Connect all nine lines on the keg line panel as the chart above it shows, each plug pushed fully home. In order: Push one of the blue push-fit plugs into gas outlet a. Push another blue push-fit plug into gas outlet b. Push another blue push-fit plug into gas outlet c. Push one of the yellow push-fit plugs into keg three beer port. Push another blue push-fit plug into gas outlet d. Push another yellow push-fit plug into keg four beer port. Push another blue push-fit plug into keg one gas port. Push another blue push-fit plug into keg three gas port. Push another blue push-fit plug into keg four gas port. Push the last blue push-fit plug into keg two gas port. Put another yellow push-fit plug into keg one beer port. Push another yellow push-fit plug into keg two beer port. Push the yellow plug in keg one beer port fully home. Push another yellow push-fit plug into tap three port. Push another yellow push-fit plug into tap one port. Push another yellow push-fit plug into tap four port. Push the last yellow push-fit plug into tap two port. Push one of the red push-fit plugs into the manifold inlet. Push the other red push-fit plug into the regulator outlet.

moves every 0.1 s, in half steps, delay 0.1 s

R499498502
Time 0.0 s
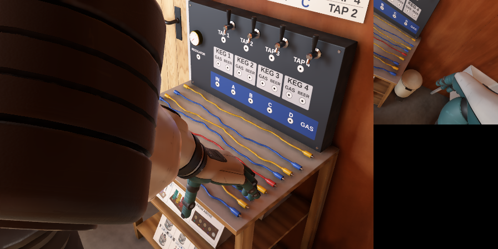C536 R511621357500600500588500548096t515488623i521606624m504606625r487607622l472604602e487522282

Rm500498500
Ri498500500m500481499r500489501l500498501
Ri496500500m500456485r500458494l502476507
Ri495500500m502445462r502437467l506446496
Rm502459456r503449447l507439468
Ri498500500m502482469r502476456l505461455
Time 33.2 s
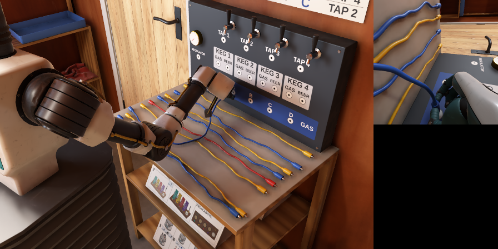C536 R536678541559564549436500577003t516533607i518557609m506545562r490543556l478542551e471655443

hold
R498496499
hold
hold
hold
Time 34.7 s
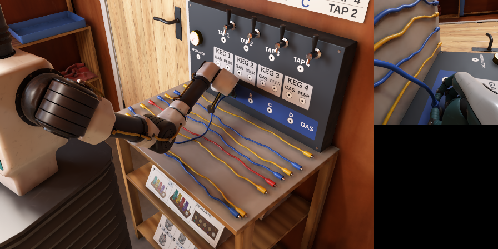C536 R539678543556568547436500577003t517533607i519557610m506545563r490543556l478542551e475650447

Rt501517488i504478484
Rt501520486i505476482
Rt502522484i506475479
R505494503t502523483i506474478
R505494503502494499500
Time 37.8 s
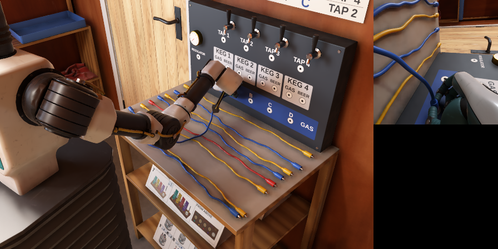C536 R540678545554568550432500573003t521533608i519557610m506545563r490543556l478542551e477648447

R477458480t498490499i499512498m500499505r500498504l501498503
R471448459500508500500t497495499i499510498m500498507r500499504l501497504
R475448439498520501500t497499499i500505499m500498508r500498507l500499504
R490466417499534502500m500500506l500499502
R505484407499542502500t499502500i500499500m500501504r500500504l500500502
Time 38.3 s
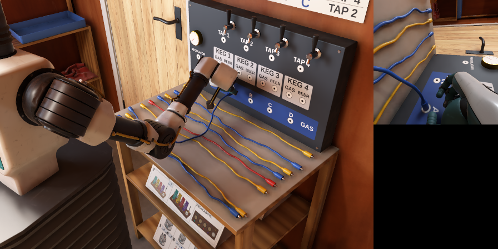C536 R536668535558568545438500579015t518525607i517569608m506543571r490541562l478540555e471657441

R516500399497548503500r500500502
R519500398497550503500r500500502l500500502
R518502399497552505500m500500501
R514502395499552504500r500500502l500500502
R509504393499552502500
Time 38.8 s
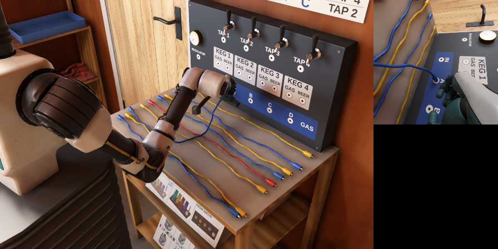C536 R540668513568570522470500595014t518527607i517568608m506544574r490540565l478540557e465665431

R506504389499550502500
R501506385499550504500l501499501
R495508380499550504500
R492512375499552502500
R487512372499552502500
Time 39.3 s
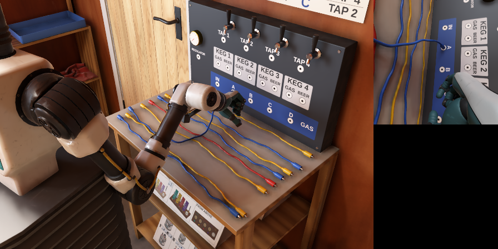C536 R542670481567573490516499599014t518527607i517568608m506544574r490541566l479539559e457674414

R482514372499550504500
R477514369499548504500
R473518368501548504500
R471518369501548502500
R469518369501546502500
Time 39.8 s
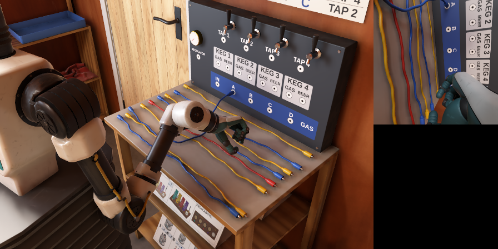C536 R537674451557575467551499586014t518527607i517568608m506544574r490541567l479539559e454677397

R470518371501546502500
R470518371501546504500
R472516379501542504500
R476512399501534502500
R482510426500526500500
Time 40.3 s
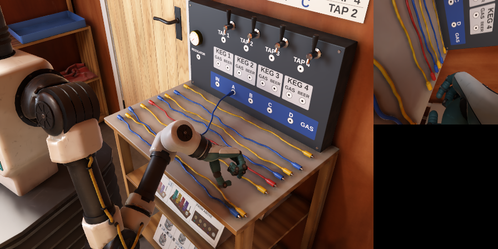C536 R530679419539578451579499562014t518527607i517568608m506544574r490541567l479539559e454671367

R490506461498516501500
hold
hold
R499498502
hold
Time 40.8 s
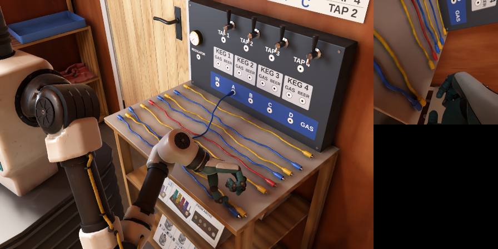C536 R528681409533578446586500552014t518527607i517568608m506544574r490541567l479539559e457666356

R498504499495498497500
R496514493489494493500
R495526489482490489500
R493534485477486486500
R492536486479488485500
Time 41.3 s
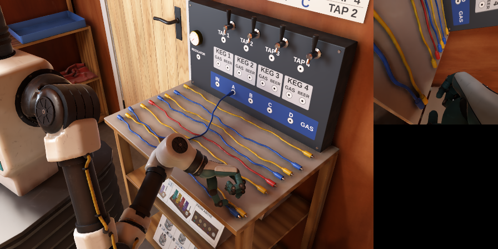C536 R527684407539571441583500555014t518527607i517568608m506544574r490541567l479539559e449667356

R492536486484492488500
R490528488489500493500
R488522489495510497500
R484516490499518498500i500499500
R482512489500520500500
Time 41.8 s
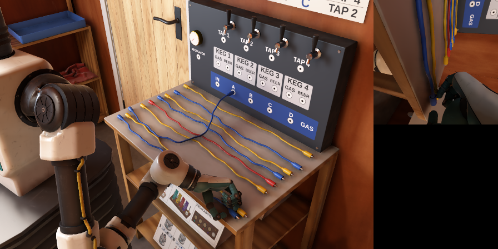C536 R526691404545562435582500557014t518527607i517568608m506544574r490541567l479539559e441668356

R484512490498516501500
R491510492499510502500
hold
Ri500498500
hold
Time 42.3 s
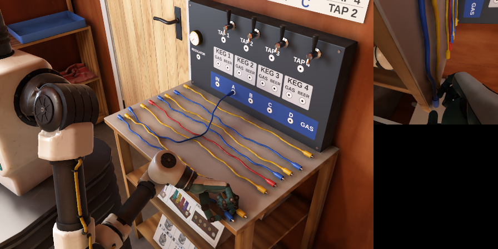C536 R523692402539562432588498548014t518527607i517568608m506544574r490541567l479539559e438670360

hold
hold
R491498497i500501501
R485498492
hold
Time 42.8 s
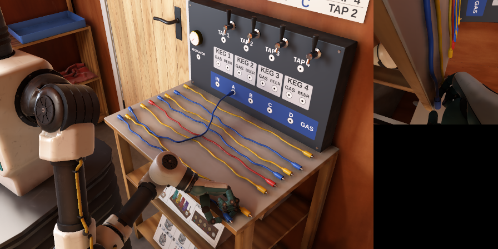C536 R523693401538562431588500548014t518527607i517567608m506544574r490541567l479539559e438670359

hold
R498498501
hold
hold
hold
R501496502t500505500i501494500
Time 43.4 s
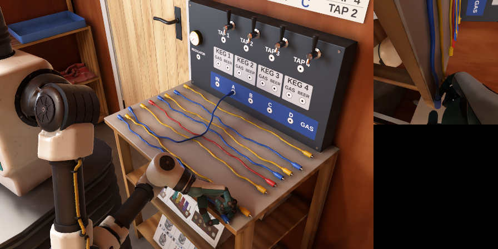C536 R521693400538562431588500548014t517527607i517568608m506544574r490541567l479539559e436669358

R503494503
R506494505
R506496507i500494500
R506496505i500495500
R503498503t500501500i501494500
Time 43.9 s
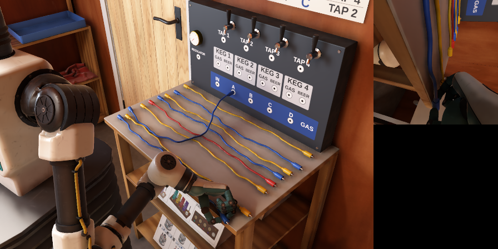C536 R522693401538562431588500548005t517532607i518560608m506544574r490541567l479539559e438669359

Rt500499499i500499499
R501498502t501503498i501497498m500500499r500500498l500500499
Rt501507496i501494495m500500497r500500497l500500498
Rt501509496i502492495l501500497
Rm500500497r500500497
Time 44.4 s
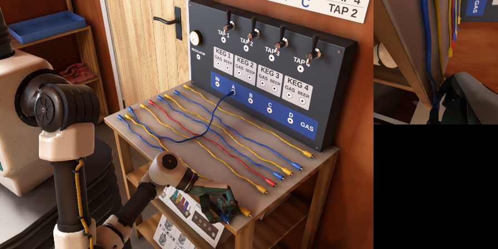C536 R523693401538562431588500548003t518532606i519558608m507544573r490541565l479539558e438669359

Rt500509496i501490496m500500497r500500497l501501497
Rm500500497
Rm500500497r499500497l500500498
Ri502491495m500500497r499500497l500500498
R499498504
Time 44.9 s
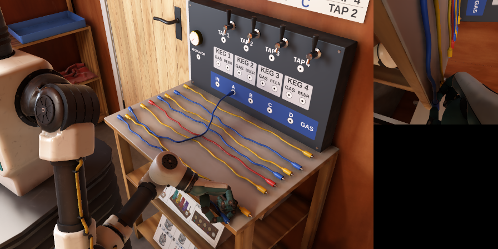C536 R523693401538562431588500548003t518533607i518558608m507544568r490540561l479540554e438669359

Rm500500497r500501497l500501498
hold
hold
R501478502t501513492i502487492m500501498r500501499l500501499
R502456506500498500500t501516490i503484490
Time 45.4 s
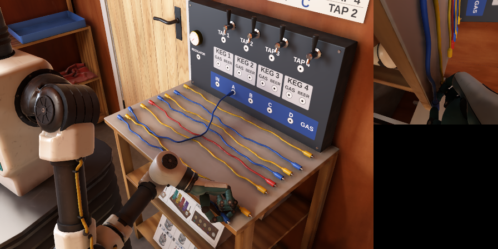C536 R523693401538562431588500548003t518533607i519558608m507544564r490541557l479540552e438670359

R513440521500488500500t502517490i502483489r500501499
R525438541500476500500r500501499l500501500
R541442561500462500500
R549450573502454501500
R555456579502450501500
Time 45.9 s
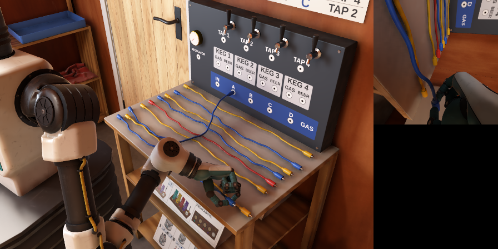C536 R529679410550562439577500563003t518533607i518558608m507545563r490542556l478542551e449669360

R555458579502450501500
R554460582502448501500
R550464581501450502500
R546472584501448502500
R540478584502448501500
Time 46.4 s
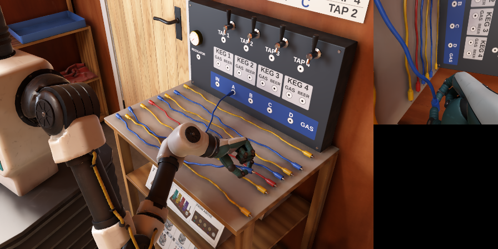C536 R542671429568563463548501588003t518533607i518558608m507545563r490543556l478542551e467664359

R536486585502448501500
R532494586502450501500
R528500588502450499500
R527504588500448500500
R526506586500448500500
